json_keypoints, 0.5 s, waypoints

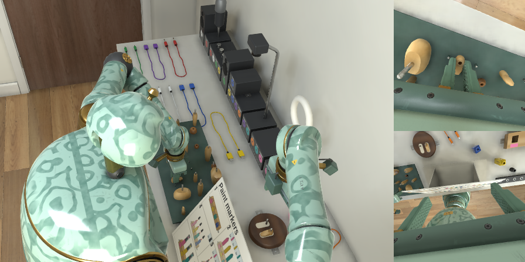R 411 -131 455, 0 0 -100, 0 -100 0, 110. L 306 336 31, 0 0 -100, -3 100 0, 15. Base. Camera 1 -618 1322, 26 64 -72, 94 -33 4
{"right": {"points": [411.8, -130.5, 575.4, 411.2, -65.7, 455.3, 411.4, -195.7, 455.5]}, "left": {"points": [305.7, 335.4, 151.4, 305.2, 352.8, 31.4, 306.1, 318.2, 31.4]}, "base": [0.0, 0.0, 0.000]}

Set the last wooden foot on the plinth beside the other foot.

{"right": {"points": [411.8, -130.8, 575.4, 411.2, -65.9, 455.3, 411.4, -195.9, 455.5]}, "left": {"points": [345.3, 289.6, 242.6, 350.3, 298.0, 122.5, 340.1, 280.8, 122.6]}, "base": [0.2, -0.1, 0.000]}
